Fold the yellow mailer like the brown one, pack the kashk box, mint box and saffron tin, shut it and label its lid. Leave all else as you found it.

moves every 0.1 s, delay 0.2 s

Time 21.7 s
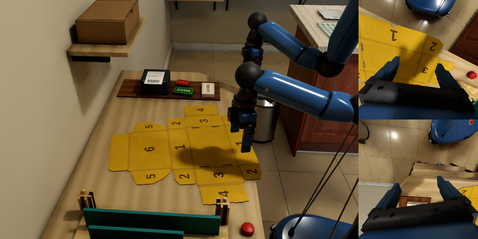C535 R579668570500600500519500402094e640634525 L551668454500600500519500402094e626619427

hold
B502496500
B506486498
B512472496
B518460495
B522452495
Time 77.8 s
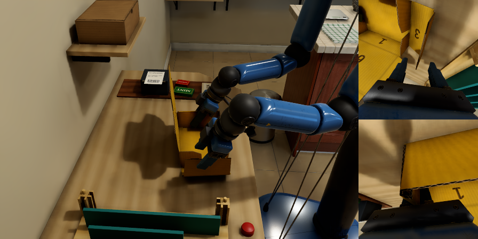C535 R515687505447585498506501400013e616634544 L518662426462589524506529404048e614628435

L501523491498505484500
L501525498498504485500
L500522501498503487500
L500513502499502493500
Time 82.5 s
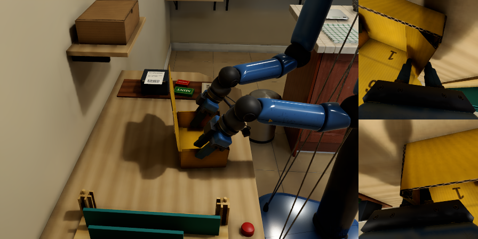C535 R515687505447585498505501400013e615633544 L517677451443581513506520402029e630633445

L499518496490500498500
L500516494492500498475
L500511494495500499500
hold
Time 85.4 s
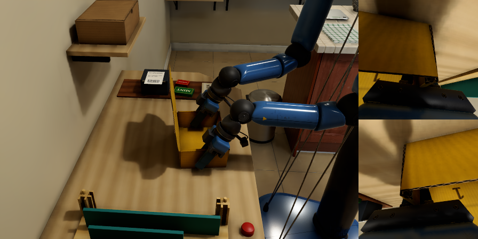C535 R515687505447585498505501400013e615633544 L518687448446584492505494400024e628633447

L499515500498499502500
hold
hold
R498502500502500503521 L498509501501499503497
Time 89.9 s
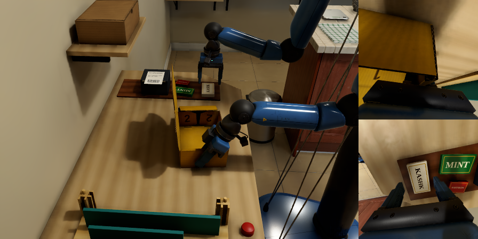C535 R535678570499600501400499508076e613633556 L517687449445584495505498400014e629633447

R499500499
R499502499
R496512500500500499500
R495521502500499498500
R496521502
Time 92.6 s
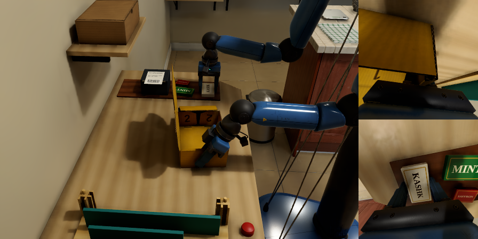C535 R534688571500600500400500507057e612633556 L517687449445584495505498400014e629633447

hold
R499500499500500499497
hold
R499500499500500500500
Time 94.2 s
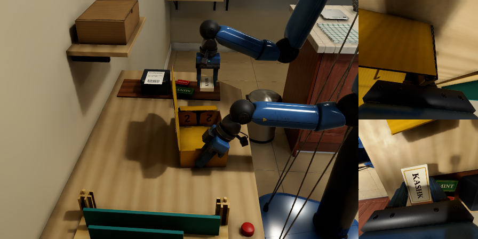C535 R530669546500600501400500504055e606632551 L517687449445584495505498400014e629633447

R490499447500498500500
R490500447500498500500
R490500447499498500500
R490499447499498500500
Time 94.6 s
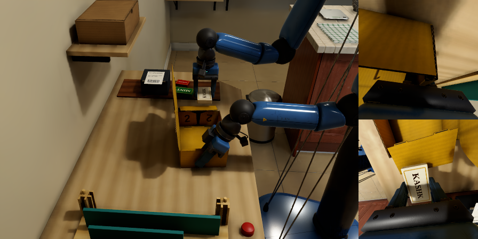C535 R526668522500600501400500501055e600629543 L517687449445584495505498400014e629633447

R490499448499498500500
R490501449500498500500
R491508451500498500500
R492518456499498500500
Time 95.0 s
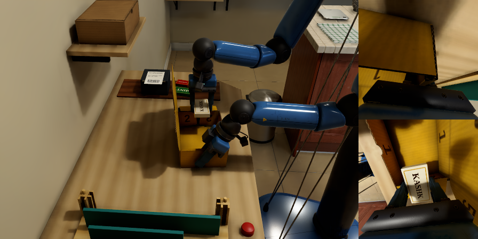C535 R522668498500600501400500498055e592624533 L517687449445584495505498400014e629633447

R495533473
R497544491
R499541500
R499530501
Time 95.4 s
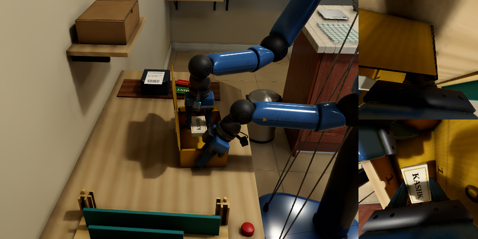C535 R519676480501600501400501495055e586618523 L517687449445584495505498400014e629633447

R499516501
hold
hold
hold
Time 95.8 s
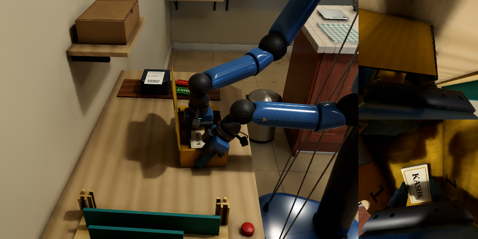C535 R519690480501600500400501495055e584616522 L517687449445584495505498400014e629633447

R499479500
R499457500
R499449500
R500451503
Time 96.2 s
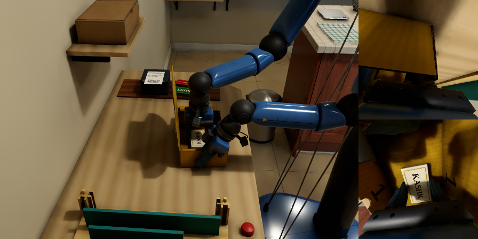C535 R519686480500600500400500495055e585617523 L517687449445584495505498400014e629633447

R502459517
R504471533501501500500
R506485545500502500500
R508496551500502500500
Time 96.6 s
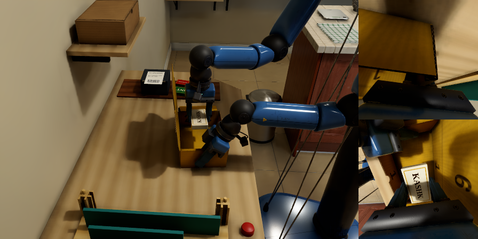C535 R519665484500600500400500495055e586619525 L517687449445584495505498400014e629633447

R508501552500502501500
R508501551499503503500
R508500551499503503500
R508500551500502502500
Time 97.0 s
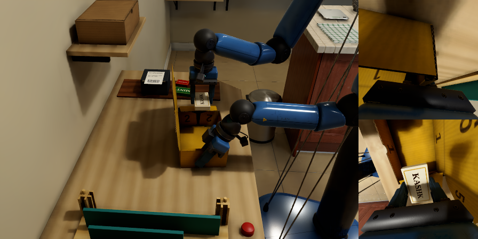C535 R523661505498600499400498498055e593626536 L517687449445584495505498400014e629633447

R507501551501502502500
R507501552501503503500
R508500551501503503500
R508501551502502502500
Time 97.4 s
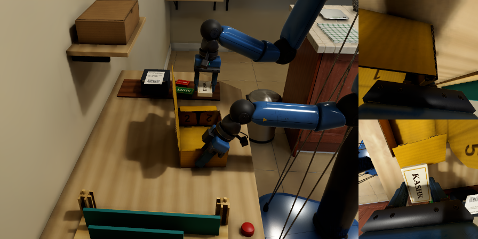C535 R527661528494600498400494502055e603631546 L517687449445584496505498400014e629633447

R507505550502502499500
R507512547501502496500
R506526538501501493500
R504539529501500493500
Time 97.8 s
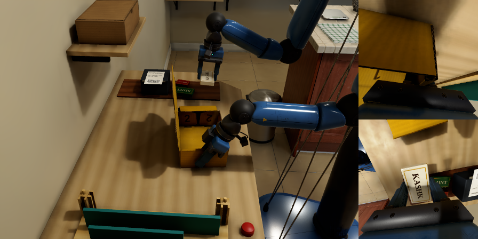C535 R530662551491600500401491506055e610633552 L517687449445584496505498400014e629633447

R503544524501500495500
R503543520
R503535515500500500500
R502524511
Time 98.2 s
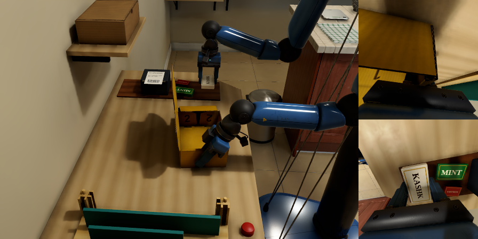C535 R533677566500600500400500507055e610633555 L517687449445584496505498400014e629633447

R500512505
hold
hold
R499500499500500500519
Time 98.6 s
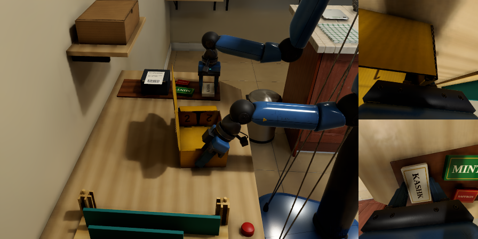C535 R534688571500600500400500507055e612633556 L517687449445584496505498400014e629633447

hold
hold
hold
R499497500
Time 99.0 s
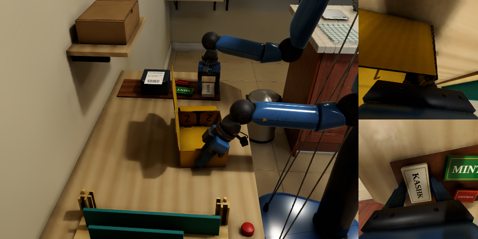C535 R534688571500600500400500507072e612633556 L517687449445584496505498400014e629633447

R499478500
R498460498500499500497
R495460493500496501500
R493470489500492502500
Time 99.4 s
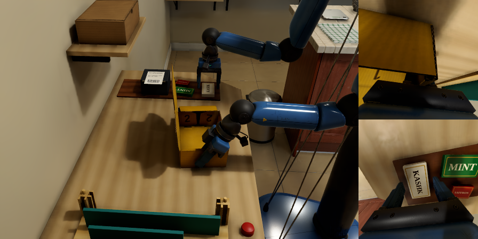C535 R534681571500600500400500507074e612633556 L517687449445584496505498400014e629633447

R491482487500487504500
R490491486500484505500
R490496485500483506497
R490498485500482506500
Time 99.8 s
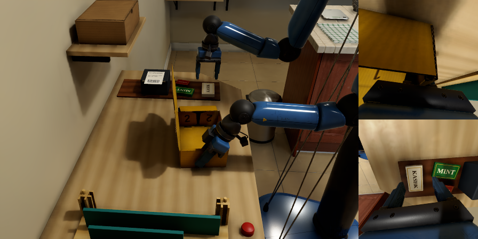C535 R531670566494600500401494491071e610633556 L517687449445584496505498400014e629633447

R491499485500482506497
R491499485500482506500
R490499485500482506497
R489498485500483506500
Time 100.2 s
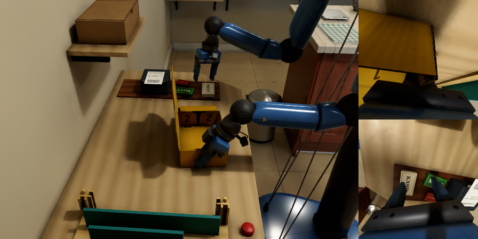C535 R527669559486599497408485464065e611633554 L517687449445584496505498400014e629633447

R490498485500483506497
R491498485500482506500
R491498485500482506497
R491499485500483506500
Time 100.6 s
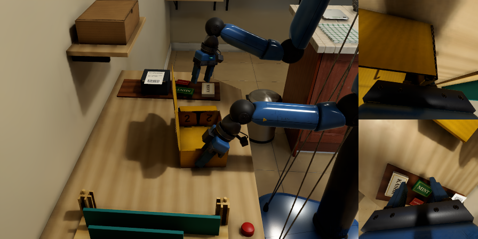C535 R523668553478597492423478441059e612633553 L517687449445584496505498400014e629633447

R490499485500483506497
R490498484500482506500
R491498484500482506497
R491500485500483506500
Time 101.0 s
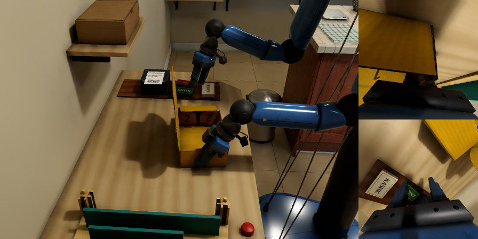C535 R519667546472595485444471422053e612633553 L517687449445584496505498400014e629633447

R490501485500483506497
R490503485500482506500
R491507488500482506497
R492510490500483506500
